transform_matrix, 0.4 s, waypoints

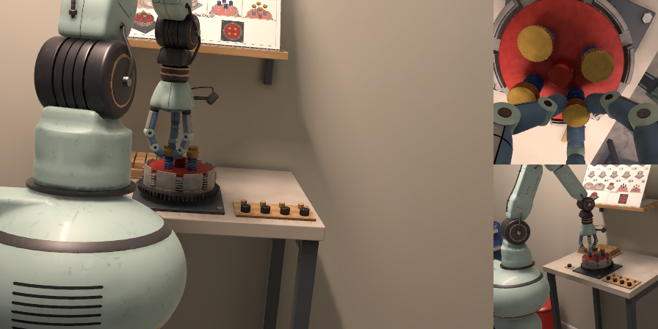R 345 -129 113, 0 0 -100, -98 18 0, 20, tips 0 -18 146, 16 9 146, -15 9 146. Base. Camera -1035 -135 431, 97 -11 -24, -9 -99 9
matrix: -0.176 -0.984 -0.004 0.345 -0.984 0.176 0.002 -0.129 -0.001 0.004 -1.000 0.113; gripper: 0.020; thumb: 0.000 -0.018 0.146; index: 0.016 0.009 0.146; middle: -0.015 0.009 0.146
base: 0.000 0.000 0.000

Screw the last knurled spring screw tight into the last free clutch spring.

matrix: -0.079 -0.997 -0.005 0.345 -0.997 0.079 0.002 -0.129 -0.001 0.005 -1.000 0.121; thumb: 0.000 -0.020 0.146; index: 0.017 0.010 0.146; middle: -0.017 0.010 0.147
